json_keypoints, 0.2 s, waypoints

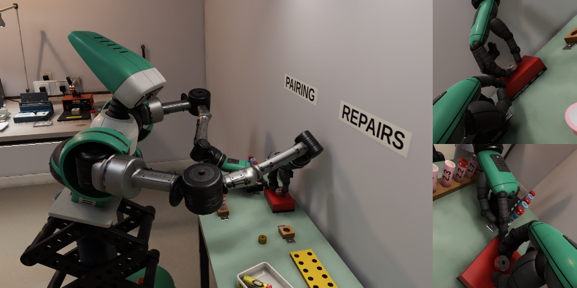R 614 -93 854, 0 -1 -100, -33 94 -1, 30, tips 15 24 124, 24 69 126, 7 70 125, -10 40 66, -22 39 60. L 530 -28 815, 39 -8 -92, -90 16 -40, 0, tips 33 -78 94, 28 -110 121, 5 -40 65, -10 -38 58, -22 -37 54. Base. Camera 368 -998 1402, 5 92 -39, 100 -5 -1
{"right": {"points": [614.0, -92.4, 973.7, 622.4, -117.0, 853.9, 605.8, -69.5, 853.5], "thumb": [15.1, 24.2, 124.5], "index": [24.0, 69.3, 125.8], "middle": [6.7, 69.7, 125.4], "ring": [-9.8, 40.5, 66.3], "little": [-21.5, 38.7, 59.6]}, "left": {"points": [483.3, -18.7, 925.6, 521.1, -26.2, 811.5, 539.1, -29.5, 819.4], "thumb": [32.9, -77.8, 94.5], "index": [28.4, -109.7, 120.7], "middle": [4.9, -39.9, 64.5], "ring": [-9.8, -37.8, 58.3], "little": [-22.2, -37.4, 54.2]}, "base": [0.0, 0.0, 0.000]}

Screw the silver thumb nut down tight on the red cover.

{"right": {"points": [614.3, -92.3, 972.9, 621.8, -114.4, 853.1, 607.0, -71.8, 852.8], "thumb": [15.1, 28.2, 124.4], "index": [24.0, 63.3, 125.8], "middle": [6.7, 65.7, 125.4], "little": [-21.3, 38.6, 59.7]}, "left": {"points": [484.1, -18.4, 922.2, 519.9, -25.2, 807.5, 538.1, -28.6, 815.1], "thumb": [32.9, -77.7, 94.5], "index": [27.6, -98.7, 123.9], "middle": [4.9, -39.9, 64.4], "ring": [-9.8, -37.9, 58.2], "little": [-22.1, -37.4, 54.1]}, "base": [0.2, 0.0, 0.000]}
